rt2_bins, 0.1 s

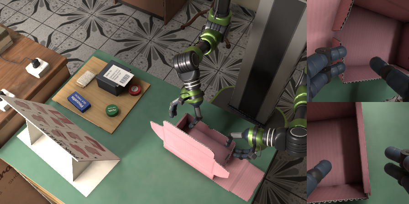R 515 -94 892, 47 0 -88, 0 -100 1, 68, tips 0 -43 145, 12 42 147, -12 42 147. L 515 131 916, 26 -46 -85, 9 -86 50, 29, tips 0 24 145, 12 -22 147, -12 -23 146. Base. Camera 1061 255 1989, -41 -37 -83, -63 78 -4

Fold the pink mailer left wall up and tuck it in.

0 134 143 128 126 137 128 118 128 128 128 128 128 128 128 128 128 128 128 128 128 128 128 195 128 128 128 128 128 128 128 128 128 128 128 128
